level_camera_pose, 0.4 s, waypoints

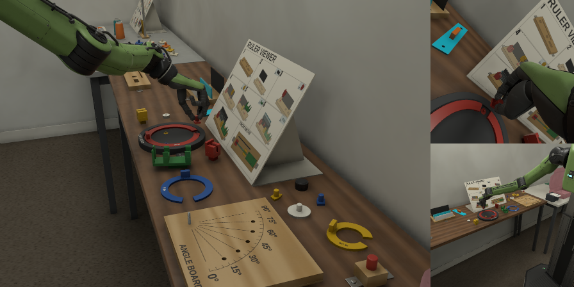R -68 477 1240, 17 97 -15, 94 -11 32, 5, tips 15 34 124, 24 54 125, 6 54 126, -10 39 61. Base. Camera 548, -1 42 91, 100 2 0
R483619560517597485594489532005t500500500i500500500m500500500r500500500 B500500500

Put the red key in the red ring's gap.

R482621561515598485594491531000t500504499i500498499m500498499
